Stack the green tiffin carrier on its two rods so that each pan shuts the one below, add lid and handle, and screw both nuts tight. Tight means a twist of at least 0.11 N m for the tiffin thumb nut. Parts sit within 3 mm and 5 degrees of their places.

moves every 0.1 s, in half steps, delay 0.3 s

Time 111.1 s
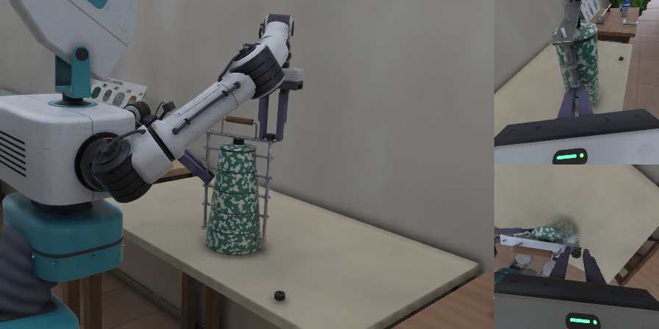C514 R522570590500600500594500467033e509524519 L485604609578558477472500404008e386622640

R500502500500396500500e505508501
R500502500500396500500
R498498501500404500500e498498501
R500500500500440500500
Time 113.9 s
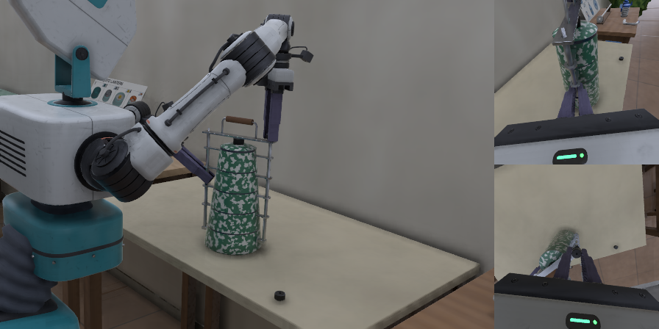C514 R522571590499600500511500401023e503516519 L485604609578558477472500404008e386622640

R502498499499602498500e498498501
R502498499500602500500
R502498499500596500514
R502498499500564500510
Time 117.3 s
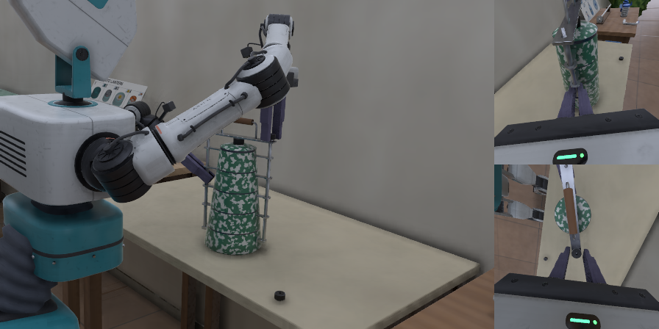C514 R522570590500600500551500586033e512528520 L485604609578558477472500404008e386622640

R497500499500500500467
hold
R500498500
hold
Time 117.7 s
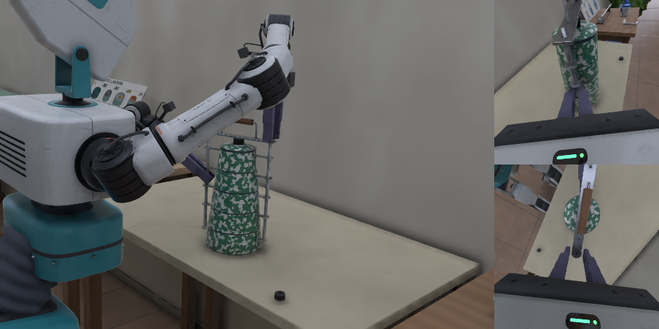C514 R522570590500600500543500590033e513528520 L485604609578558477472500404008e386622640

hold
R500500500
R500500500500508500500
R500500500500544500500e495488499
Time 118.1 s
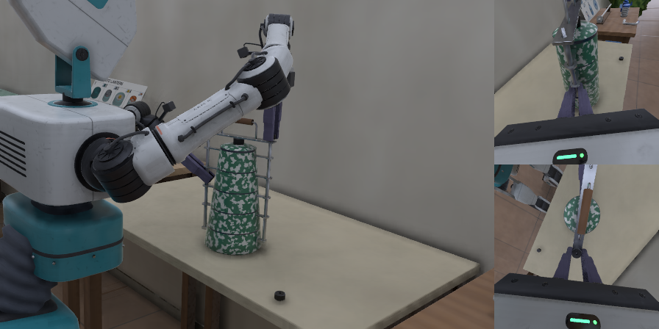C514 R522570590500600500543500590023e512528520 L485604609578558477472500404008e386622640

R500500500500582500500
R500500500500598500500
R500500500500602500500
R500500500500602500500
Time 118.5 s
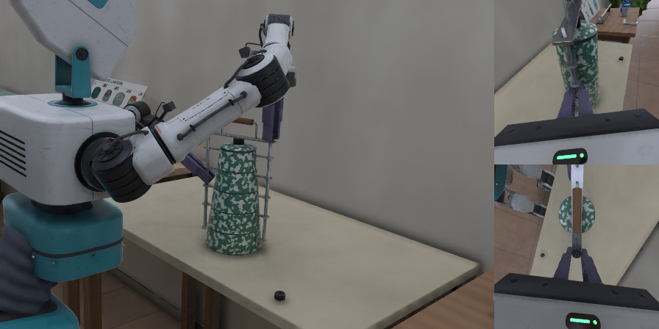C514 R522570590500600500570500571023e512526519 L485604609578558477472500404008e386622640

R500500500500602500500e487482498
R500500500500602500500
R500500500500602500500
R500500500500604500500
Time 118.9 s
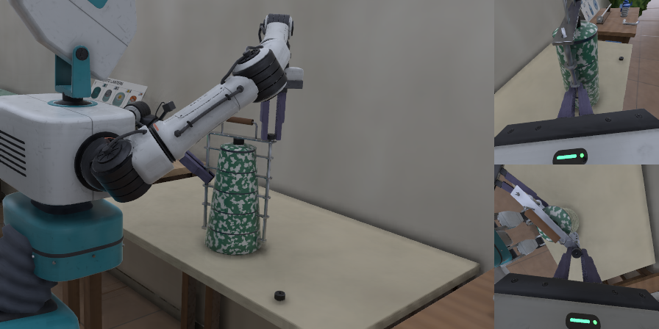C514 R522570590500600500599500511023e511525519 L485604609578558477472500404008e386622640

R500500500500604500500
R500500500500602500500e484482500
R500500500500602500500
R500500500500602500500
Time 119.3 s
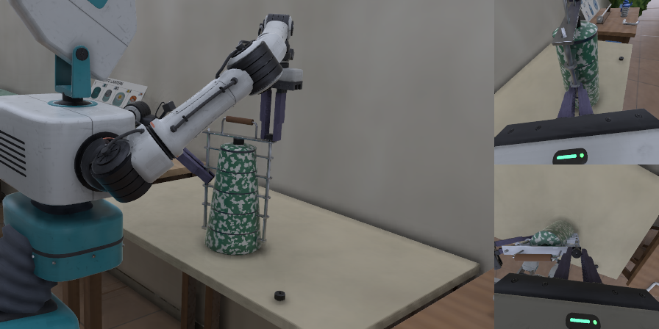C514 R522570590500600500578500437023e508521519 L485604609578558477472500404008e386622640

R500500500500602500500
R500500500500602500500
R500500500500602500500e480482502
R500500500500602500500
